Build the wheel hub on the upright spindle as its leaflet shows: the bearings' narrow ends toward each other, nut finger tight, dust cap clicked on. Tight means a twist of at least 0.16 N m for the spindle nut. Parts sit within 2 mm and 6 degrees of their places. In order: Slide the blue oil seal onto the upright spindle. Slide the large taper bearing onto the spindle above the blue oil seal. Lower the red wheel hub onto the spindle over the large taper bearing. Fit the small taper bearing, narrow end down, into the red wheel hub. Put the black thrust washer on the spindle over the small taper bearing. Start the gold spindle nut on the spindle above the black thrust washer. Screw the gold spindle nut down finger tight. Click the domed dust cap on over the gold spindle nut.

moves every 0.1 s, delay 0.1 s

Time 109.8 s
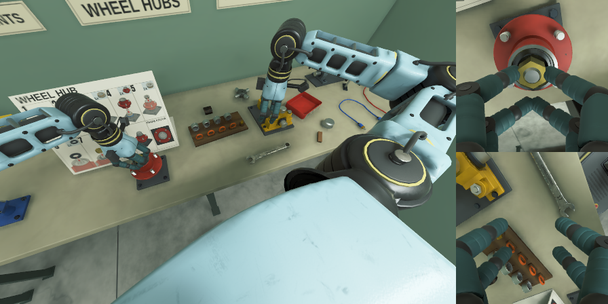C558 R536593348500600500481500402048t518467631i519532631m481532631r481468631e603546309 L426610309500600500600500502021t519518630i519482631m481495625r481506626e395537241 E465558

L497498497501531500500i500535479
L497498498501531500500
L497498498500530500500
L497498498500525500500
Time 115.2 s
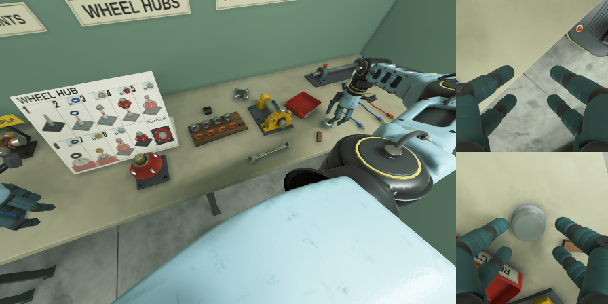C558 R624625375500600500481500402048t518467631i519532631m481532631r481468631e607548303 L385593269500600500590500456037t519526631i519474631m481474631r481526631e382537192 E465558

R500506501
R500512503
R500517503
R500518502
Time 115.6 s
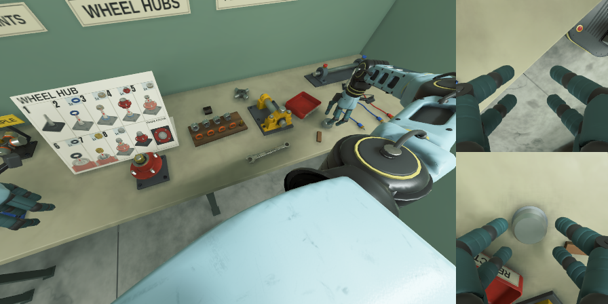C558 R624628376500600500481500402048t518467631i519532631m481532631r481468631e605548305 L384593269500600500590500456037t519526631i519474631m481474631r481526631e382537192 E465558

R500518500
R500517499 L500500498
R500511498
hold
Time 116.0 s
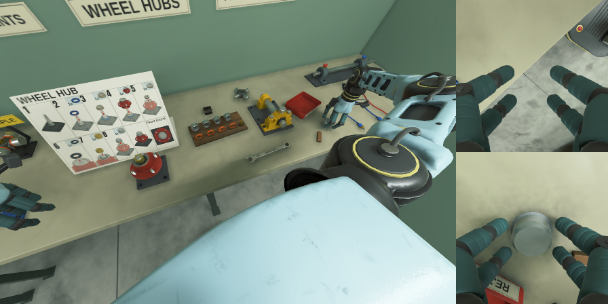C558 R624633376500600500481500402048t518467631i519532631m481532631r481468631e604549307 L385593269500600500590500456037t519526631i519474631m481474631r481526631e382537192 E465558

R500501499
Rt500506500i500494500m500494500r500506500
Rt500512500i500488500m500488500r500512500
Rt500512500i500488500m500488500r500512500
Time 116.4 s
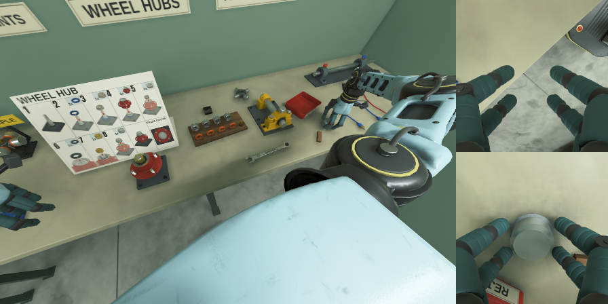C558 R624634376500600500481500402043t518470631i519529631m481530631r481471631e603549308 L385593269500600500590500456037t519526631i519474631m481474631r481526631e382537192 E465558

Rt500511500i500489500m500489500r500511500
Rt500506498i500489497m500490497r500510497
Rt500515493i500475489m500476490r500524489
Rt500524488i500462479m500463480r500536480
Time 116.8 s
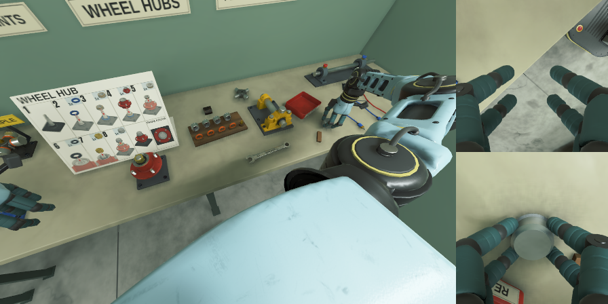C558 R624634376500600500481500402028t518478631i519522632m481522631r481478632e603549308 L385593269500600500590500456037t519526631i519474631m481474631r481526631e382537192 E465558

Ri500463479m500464480r500536480
Rt500517493i500471485m500472486r500528486
Rt499515495i500474488m500475489r500525489
Rm500476489
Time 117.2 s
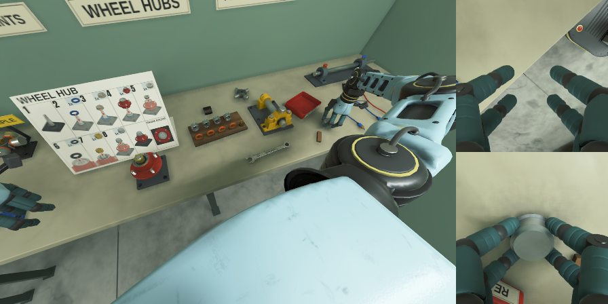C558 R624634376500600500481500402025t519480630i519521631m481521630r481480631e603549308 L385593269500600500590500456037t519526631i519474631m481474631r481526631e382537192 E465558

hold
hold
R500486498
R500471498
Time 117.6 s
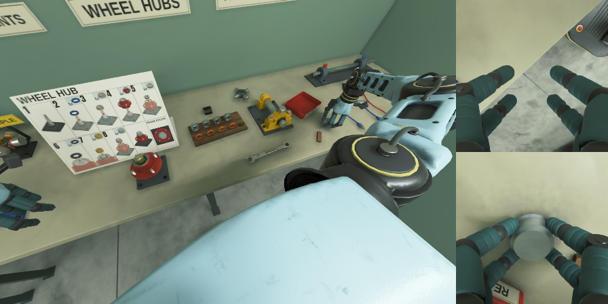C558 R624634376500600500481500402026t519480630i519521631m481521630r481479631e603549308 L385593269500600500590500456037t519526631i519474631m481474631r481526631e382537192 E465558

R499450498
R495434497t499516494i500472487m500473488r500527488
R485425494t499519492i500468484m500470485r500530485e514494478
R472425490t500521491i500465481m500467482r500533482e514496476
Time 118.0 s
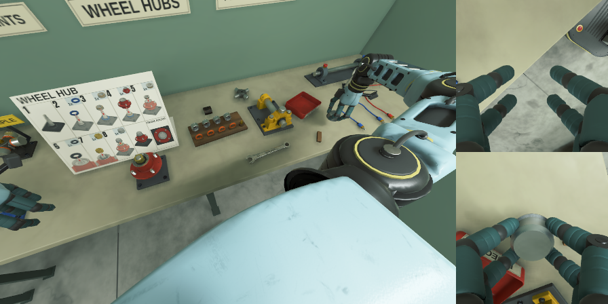C558 R623619376500600500481500402025t519480630i519521631m481521630r481480631e606547303 L385593269500600500590500456037t519526631i519474631m481474631r481526631e382537192 E465558

R454438484t500522490i500464480m500465481r500535481e512499476
R439454479i500464479e510499478
R427473475e508500482
R420486472e505500488
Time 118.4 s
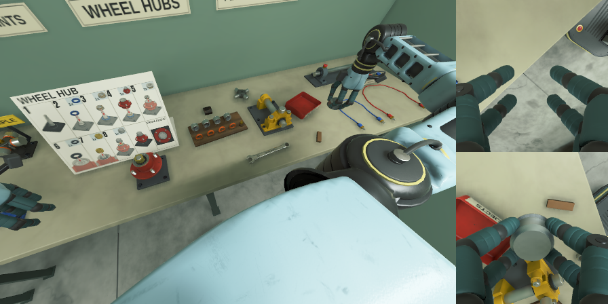C558 R608600371501600501481501402024t520480630i519521631m481520630r481480631e611546295 L384593269500600500590500456037t519526631i519474631m481474631r481526631e382538192 E465558

R417494471e502501495
R416498471
R416499471
R416500471
